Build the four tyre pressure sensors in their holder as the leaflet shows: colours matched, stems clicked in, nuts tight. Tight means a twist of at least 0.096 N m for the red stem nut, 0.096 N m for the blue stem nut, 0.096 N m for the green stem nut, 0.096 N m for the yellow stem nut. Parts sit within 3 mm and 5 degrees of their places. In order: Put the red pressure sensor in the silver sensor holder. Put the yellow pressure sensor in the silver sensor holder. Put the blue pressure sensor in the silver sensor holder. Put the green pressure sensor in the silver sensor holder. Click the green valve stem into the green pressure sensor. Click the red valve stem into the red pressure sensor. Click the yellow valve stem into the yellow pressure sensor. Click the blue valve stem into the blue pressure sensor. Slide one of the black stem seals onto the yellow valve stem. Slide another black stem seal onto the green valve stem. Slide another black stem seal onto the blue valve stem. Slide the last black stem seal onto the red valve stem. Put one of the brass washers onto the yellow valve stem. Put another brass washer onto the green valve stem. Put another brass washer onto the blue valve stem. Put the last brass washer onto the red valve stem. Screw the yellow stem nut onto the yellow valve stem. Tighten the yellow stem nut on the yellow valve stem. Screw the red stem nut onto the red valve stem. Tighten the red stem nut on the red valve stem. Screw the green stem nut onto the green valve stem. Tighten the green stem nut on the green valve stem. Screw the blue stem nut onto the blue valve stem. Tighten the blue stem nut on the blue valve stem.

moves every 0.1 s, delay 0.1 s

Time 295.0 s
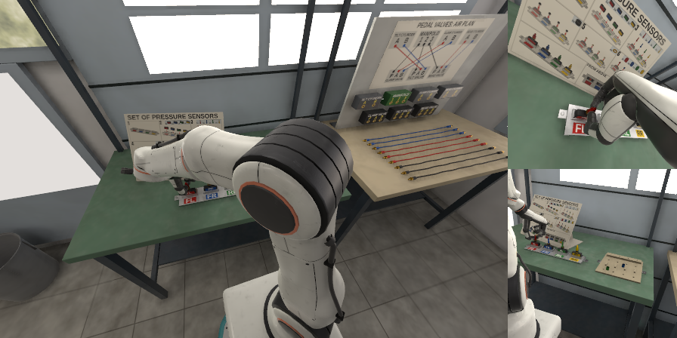C544 R435638374500600500515500599000t524551654i526581656m509564589r485561579l469559572e512530287

R501501499499529500500t502510496
R501501498499539500500
R500501498499544499500
R500501498499545499500
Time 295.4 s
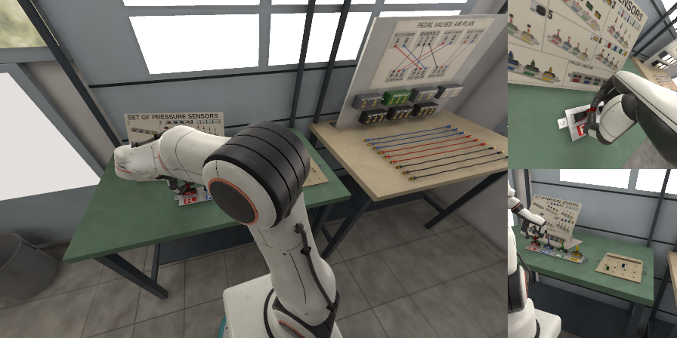C544 R435638373499600500563500577000t525551654i526580656m509564589r485561579l469559572e500535293

R500502498499545499500
R500502498499544499500
R500502499499544499500
R500502499498545500500
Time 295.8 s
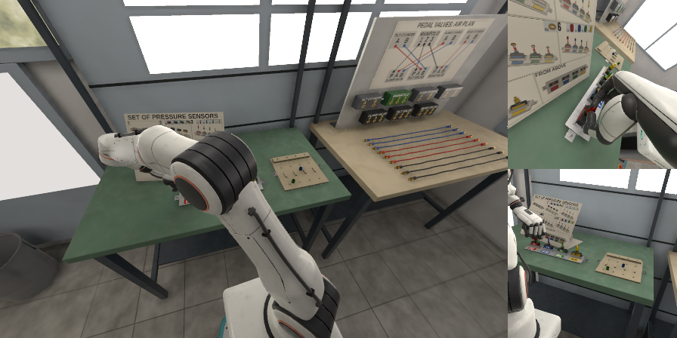C544 R435638373500600502598500521000t525551654i526580656m509564589r485561579l469559572e486546304

R500502499498545500500
R500502499498545500500
R500502500499545501500
R500502500499545501500
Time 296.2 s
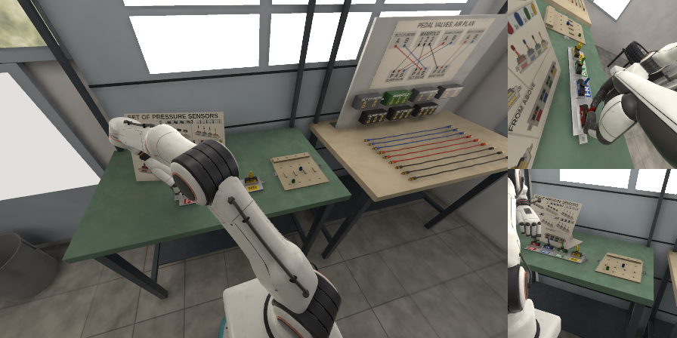C544 R434638372500600501589500455000t525551654i526580656m509564589r485561579l469559572e480557316

R500501500499545501500
R500501500499543501500
R501501501499536501500
R501501501499527502500t501507497i501493497
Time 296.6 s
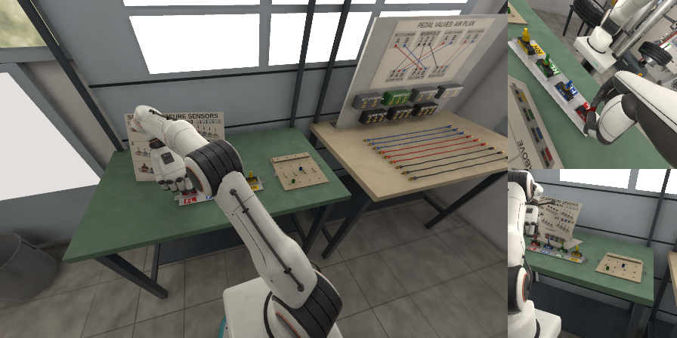C544 R433638372501600501546500411000t525551653i526580656m509564589r485561579l469559572e483562325

R501501500499514502500t500502499i500497499
R502500499t500499500i500501500
R502499500500501501500t500499500
R502499500500498501500t501499500i500502500
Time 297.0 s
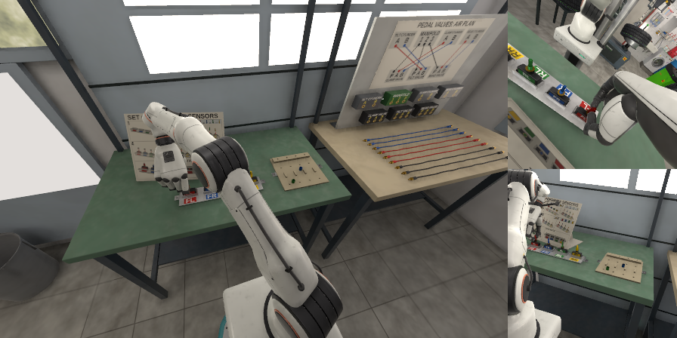C544 R433638373501600500534500406002t524549654i526582656m509564589r485561579l469559572e485561326

R502499500500488501500t501498500i500502500
R502499499500476501500t501497500i500503500
R502499498500464500500
R502499498501455499500t500499500i500503500m500499505r500498503l501498503
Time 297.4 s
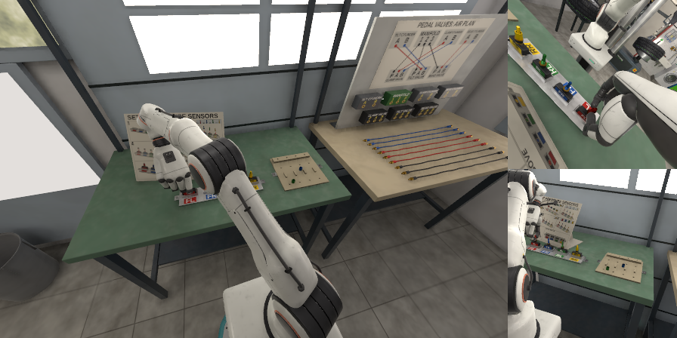C544 R434638373499600500563501422006t525546654i526585656m509564589r485561579l469559572e482561323

R502499498501450499500t499500501i499502500m500498510r500499505l500499505
R502498498501449499500m500498511r501496507l501496506
R502498499501448499500m500500509r501498508l500498507
R502498500501447499500m500500506r500500505l500500505
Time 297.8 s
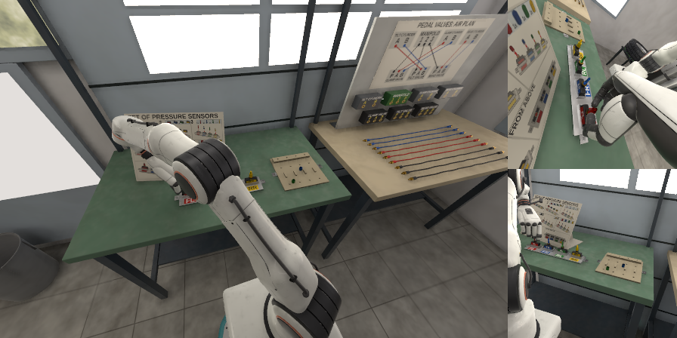C544 R435638373499600499599501488007t524546654i525587656m509561601r486557587l469555579e482552311

R502498500501447499500r499501505l501501504
R502497500502447500500m500500502r499500503
R501497500502448500500r500500503l501500502
R501497500502450500500r500499502l500499502
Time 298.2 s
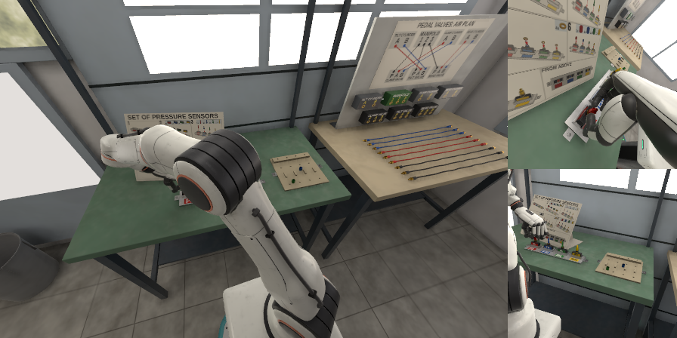C544 R435638373500600499578501563007t524546655i525587656m509561604r486558592l470556583e494538297

R501497500501451501500
R501497500501452501500m499500501
R501497500501453501500l501500500
R501497500501453502500
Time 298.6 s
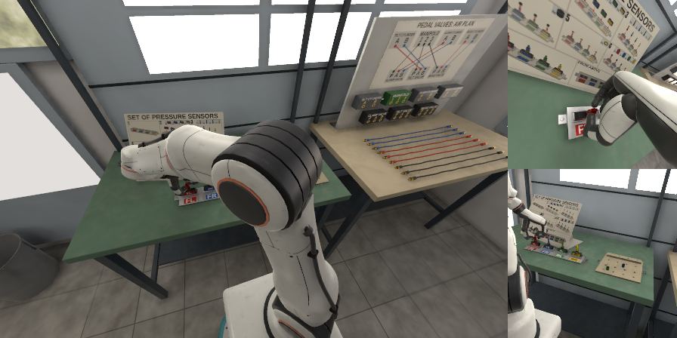C544 R435638374501600499516501599007t524546655i525587656m509561605r486557593l469555585e510530288

R501497500501457502500
R501497500501469502500
R501498500501478502500
R501498500501482502500
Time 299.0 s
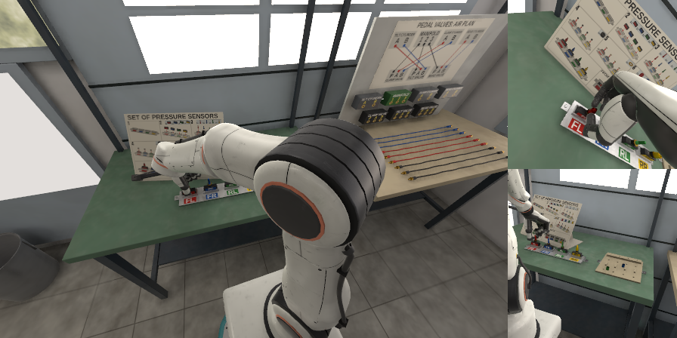C544 R435638374501600499465501594007t524546655i525587656m509561605r486557593l470555584e519528284

R501498501500483502500
R501498501500482501500
R501498501500482501500
R501498501500483501500
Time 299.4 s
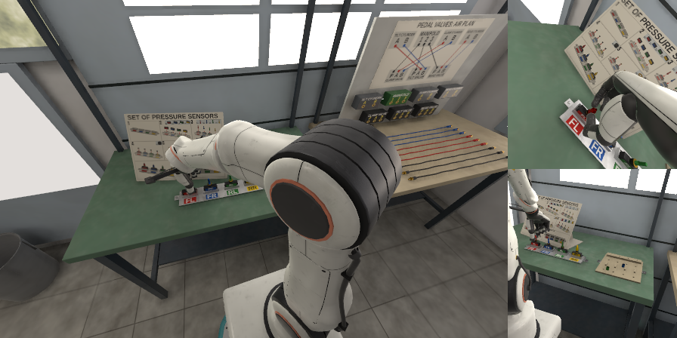C544 R435638374501600500441501581007t524546655i525587656m509561605r486557593l470555584e521528284

R501498501500484501500
R501499500500485501500
R500499501500485501500
R500499501500484501500
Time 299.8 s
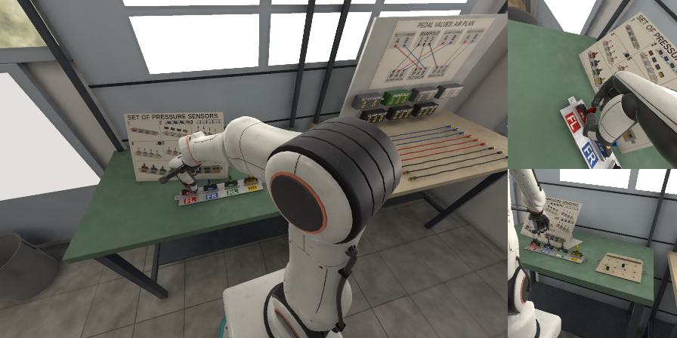C544 R434638374501600500424501565007t524546655i525587656m509561605r486557593l470555584e521528285

R501499501500483501500
R501499499499481501500
R500499500499478501500i501500500
R499498500499477501500
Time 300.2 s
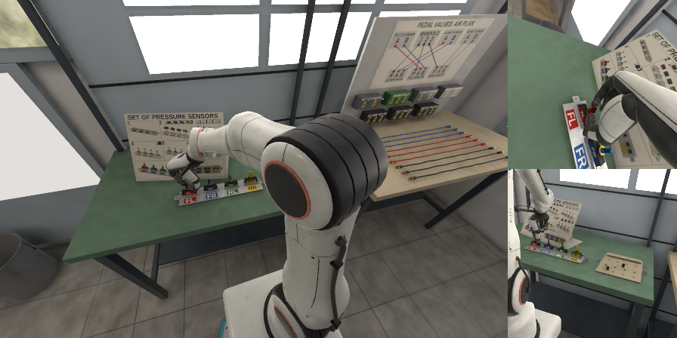C544 R434638374501600501408500539007t524546655i525587656m509561605r486557593l470555584e519529290

R499499500499477501500
R500499500499472501500i499500500
R500499499499464500500
R500500499499459500500
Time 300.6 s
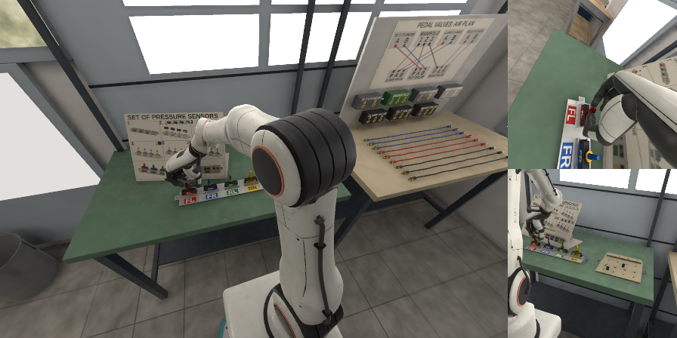C544 R433638374500600501400500496007t524546655i525587656m508561605r486557593l470555584e515532299

R500500499499455500500
R500500499498453500500
R500500499498459499500
R500500499498468499500
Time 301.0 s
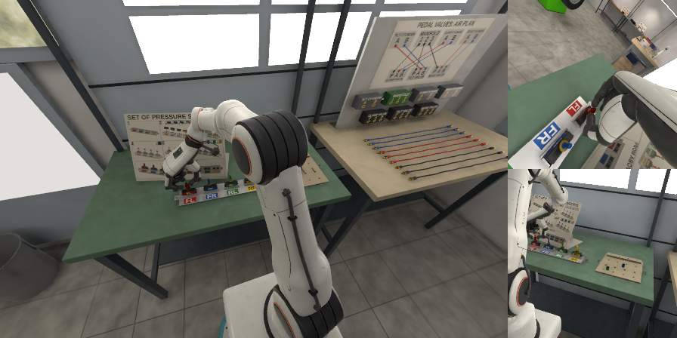C544 R433638374499600502424500435007t524546655i525587656m508561605r486557593l470555584e506541314

R501499499498481499500
R501500499
hold
hold
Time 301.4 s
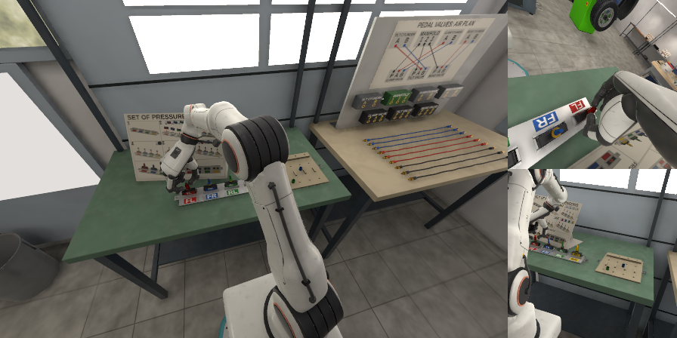C544 R433638374500600500436500424007t524546655i525587656m508561605r486557593l470555584e503545319

hold
hold
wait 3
R502498499500495500500
R502497499500491500500t500503500i500497500
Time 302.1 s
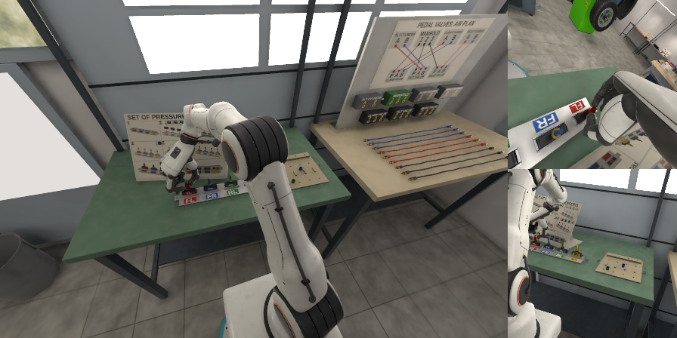C544 R433638374500600500438500422007t524546655i525587656m508561605r486557593l470555584e502545319

R501498499500493500500t500505500i501495500
hold
Rt500503500i501495500
Rt500498500i499499500
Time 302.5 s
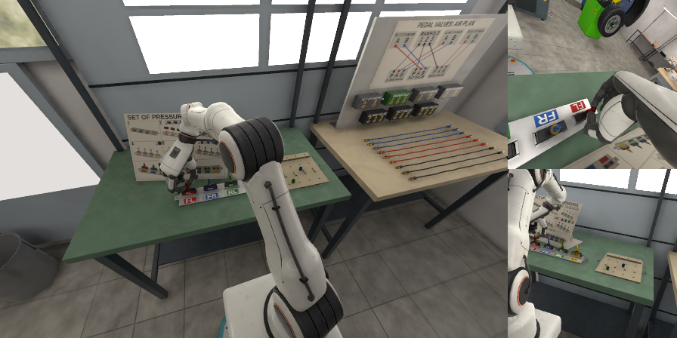C544 R433638373500600500443500418001t524550655i526583657m508561605r486557593l470555584e501546320

Rt501502498i500496498m500501499r500500499l500500499
Rt501507496i501493495m501500496r500500496l501500496
Rt501511495i502490494m500500495
R501499499500501500500m500500495r500500496l501501496
